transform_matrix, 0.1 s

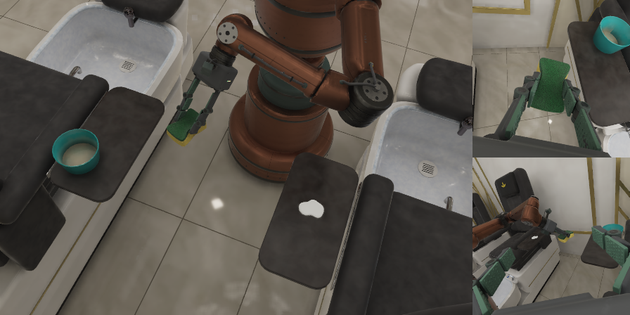R 481 -41 338, 17 97 -15, 98 -18 -3, 138. L 593 377 104, 60 27 -76, 41 -91 0, 44. Camera 799 1045 1056, -25 -46 -85, -92 40 5
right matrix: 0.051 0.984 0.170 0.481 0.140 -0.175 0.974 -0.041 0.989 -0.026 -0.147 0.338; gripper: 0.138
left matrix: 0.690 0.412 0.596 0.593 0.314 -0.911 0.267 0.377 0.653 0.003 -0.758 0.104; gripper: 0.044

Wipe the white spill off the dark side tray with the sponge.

right matrix: 0.051 0.984 0.171 0.481 0.141 -0.176 0.974 -0.041 0.989 -0.025 -0.148 0.338
left matrix: 0.673 0.467 0.573 0.554 0.360 -0.884 0.298 0.434 0.646 0.006 -0.763 0.105; gripper: 0.042
